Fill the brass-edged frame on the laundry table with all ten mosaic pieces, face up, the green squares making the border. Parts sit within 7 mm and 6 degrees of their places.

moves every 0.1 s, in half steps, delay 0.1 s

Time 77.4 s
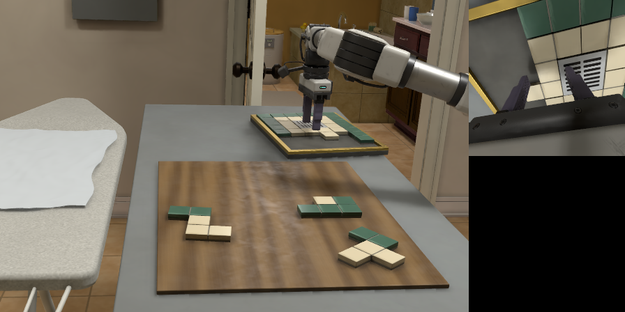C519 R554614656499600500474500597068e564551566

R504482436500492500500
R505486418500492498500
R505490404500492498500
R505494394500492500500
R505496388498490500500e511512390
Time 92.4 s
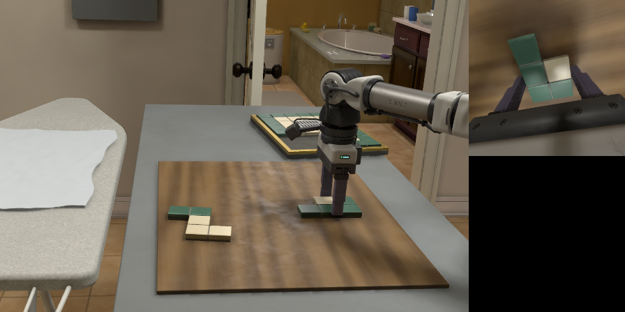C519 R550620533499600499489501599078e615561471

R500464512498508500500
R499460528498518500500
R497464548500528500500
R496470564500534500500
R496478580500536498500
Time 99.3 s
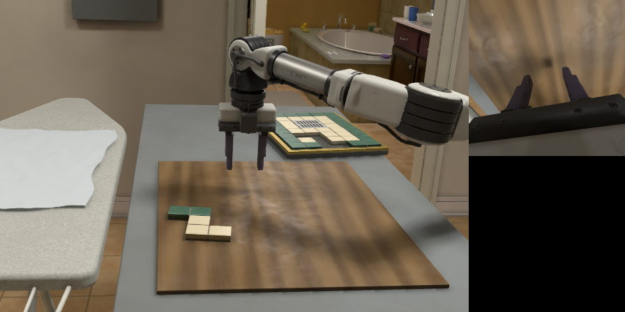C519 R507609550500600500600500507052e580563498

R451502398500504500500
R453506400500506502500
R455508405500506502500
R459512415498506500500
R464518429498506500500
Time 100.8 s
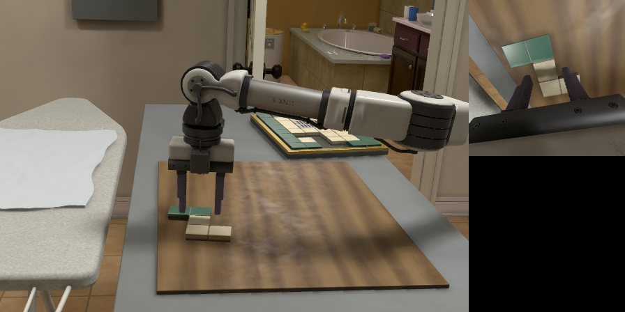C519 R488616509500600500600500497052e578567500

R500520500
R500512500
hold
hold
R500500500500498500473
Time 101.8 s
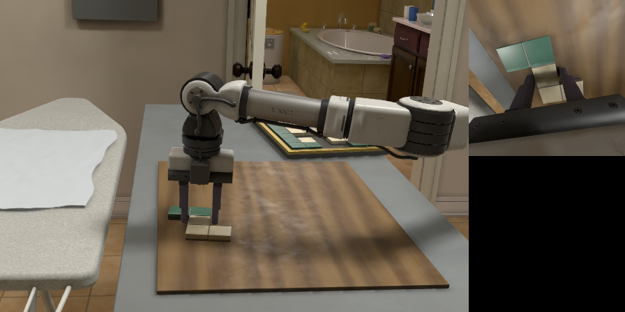C519 R488620509500600500600500498037e578569499

hold
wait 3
R500486500
R500472502500502500500
R504460508498510500500
R511458516498518500500
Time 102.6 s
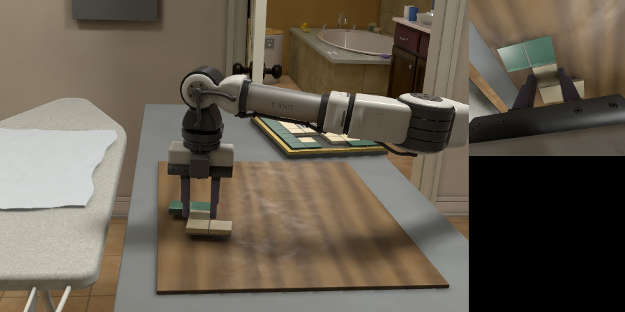C519 R488617510500600500600500497037e578567500

R517462529500528500500
R523470539500534500500
R528476551500536500500
R532482557500538500500
R534488559500538498500
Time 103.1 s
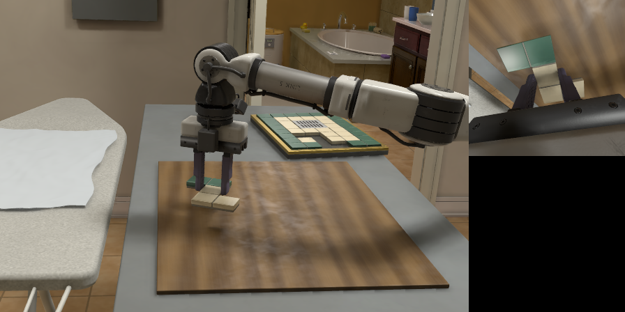C519 R494608520500600499595500468037e580563497

R534492561500536498500
R534496563502536500500
R536498561502538500500
R536500561500538498500
R534498561500536498500
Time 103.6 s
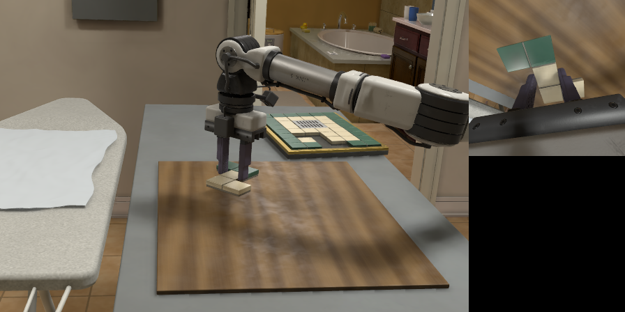C519 R502607535500600500580500440037e582562495

R534498561500536500500
R534498561500538500500e496508504
R534498561500538500500
R534500561500536500500
R536500563500536500500
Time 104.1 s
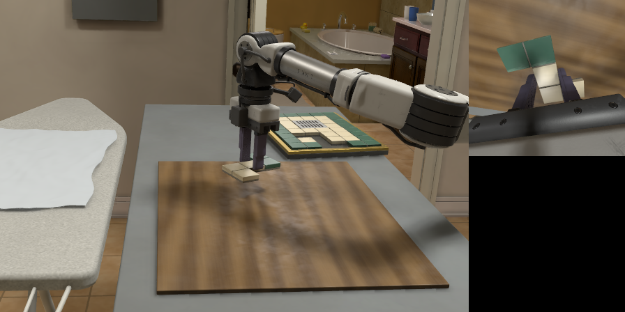C519 R512607554500600499551499414037e581563496

R536498563500538498500
R534498561500538498500
R534498561500538500500
R534498561502536500500
R536498561502536500500
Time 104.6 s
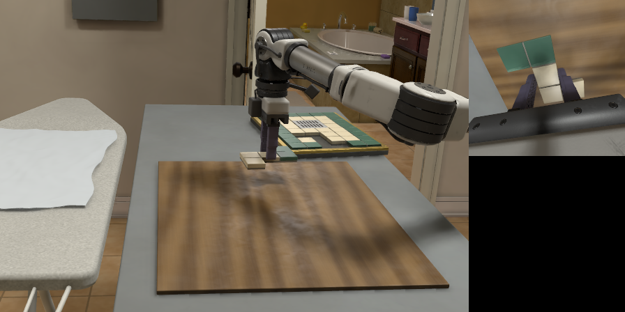C519 R521607571500600499517499402037e577563501

R536500561500538500500
R534500561500538500500
R534498561500536498500
R534498561500536498500
R534498561500536500500
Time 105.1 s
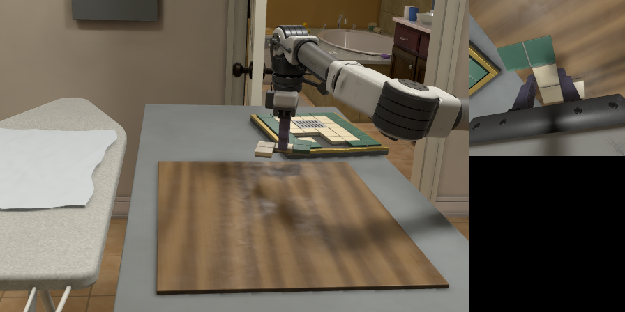C519 R531607588500600500482500402037e573564508

R534498561500538500500
R534498561500538500500
R534498561500536500500
R534498561500536500500
R534498561502538500500
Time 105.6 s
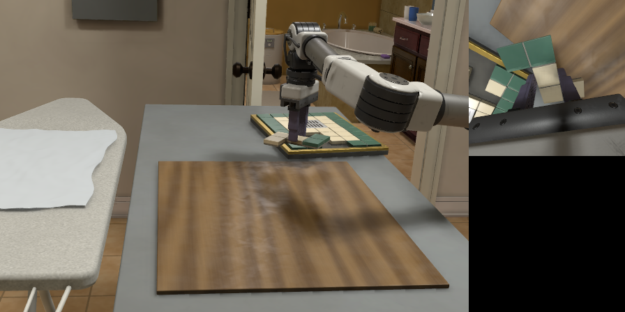C519 R540607605500600499449499414037e567564519

R534498563502538500500
R534498561500536500500
R534500561500536500500
R534502561500538500500
R534504561500538500500
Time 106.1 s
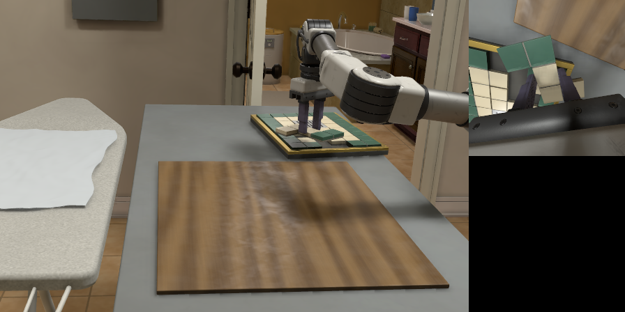C519 R549608622500600500422500437037e563564532

R532506557500536500500
R528512551500536500500
R525516545500536500500
R519516533502530500500
R513514520502522500500
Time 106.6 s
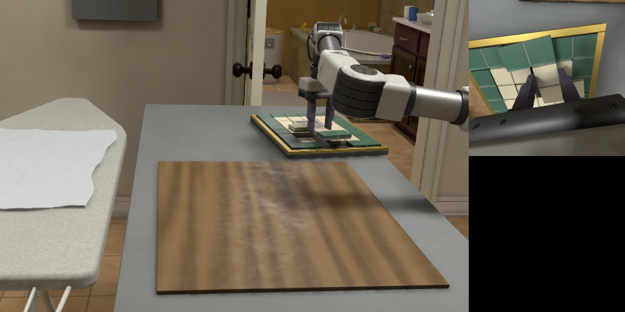C519 R557611636500600499405500467037e561565546

R506510510500512500500
hold
R500498500
hold
hold
hold
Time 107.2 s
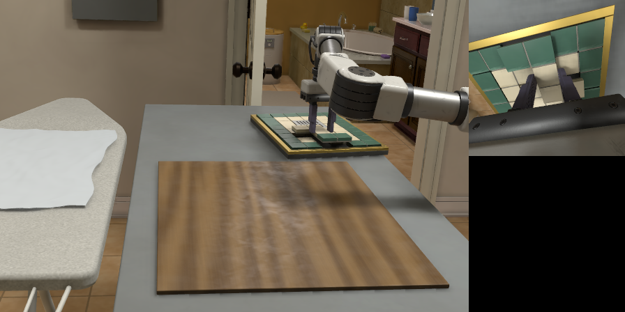C519 R558613638500600500403500475037e560566549

R500500500
R502506500
R502510498
R500508498
R500508500
R502508500
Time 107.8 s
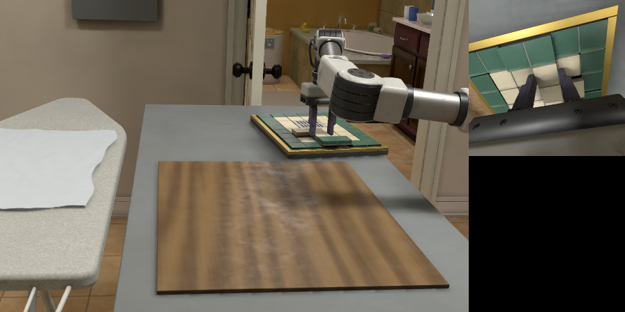C519 R558615638500600500403500474037e560567548

R502508500
R500506500
R500506500
R500502500
hold
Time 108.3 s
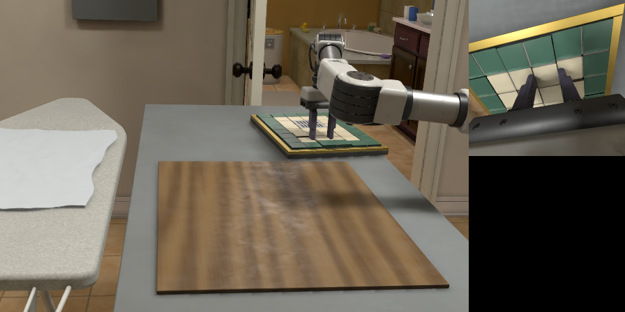C519 R558617638500600500403500475037e560569548

hold
R500500500500502500510
hold
R500500500500500500500
hold
R500494500
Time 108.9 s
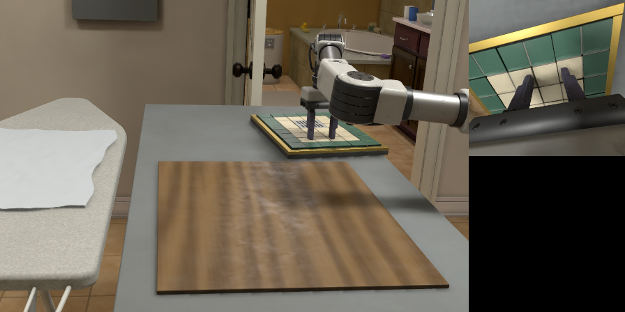C519 R558617638500600500403500475047e560569548

R500482500
R504464498500500500540
R510446492500500500540
R519432481500500500540
R529420471500500500534
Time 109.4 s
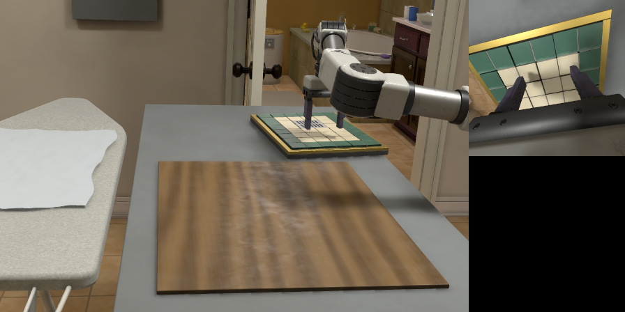C519 R560608637500600500403500475083e560565548

R537420465e515438470
R541428461e519434467
R539444465
R531464473
R517482483
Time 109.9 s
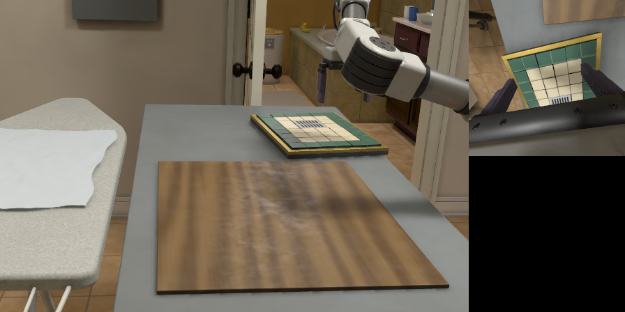C519 R570589627499600500403499475110e564551540

R506494492
hold
R500500500
hold
hold
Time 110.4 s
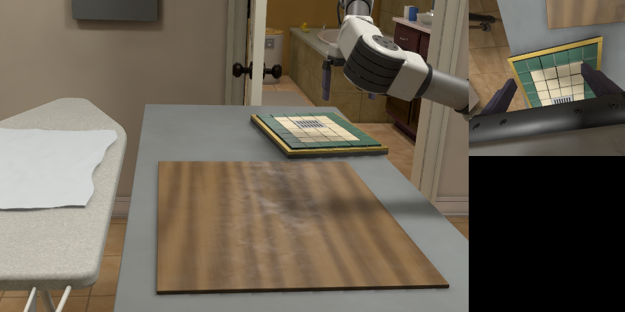C519 R571588626500600500403500475110e565550538

hold
hold
hold
hold
hold
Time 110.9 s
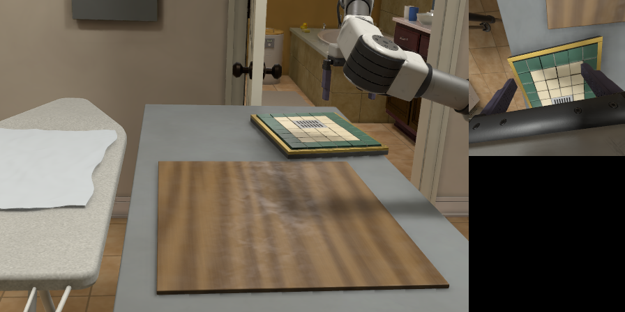C519 R571588626500600500403500475110e565550538

done
